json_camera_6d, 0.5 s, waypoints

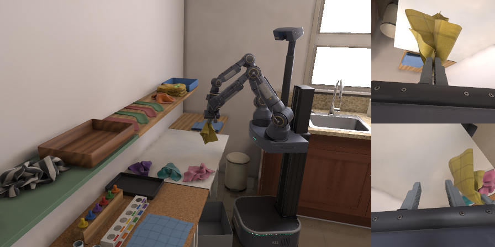R 190 -102 2146, -21 96 20, 51 28 -81, 45. L 175 -14 2005, -9 52 85, -99 0 -11, 3. Base. Camera 1670, 1 -94 -33
{"right": {"position": [0.190, -0.102, 2.146], "rotation": [0.834, 0.071, 0.547, 0.510, 0.282, -0.813], "gripper": 0.045}, "left": {"position": [0.175, -0.014, 2.005], "rotation": [0.054, 0.855, -0.516, -0.994, -0.002, -0.108], "gripper": 0.003}, "base": [0.000, 0.000, 0.000]}

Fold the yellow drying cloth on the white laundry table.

{"right": {"position": [0.195, -0.069, 2.157], "rotation": [0.634, 0.249, 0.732, 0.719, 0.157, -0.677], "gripper": 0.045}, "left": {"position": [0.176, -0.037, 1.981], "rotation": [-0.019, 0.629, -0.777, -0.999, -0.041, -0.009], "gripper": 0.005}, "base": [0.000, 0.000, 0.000]}
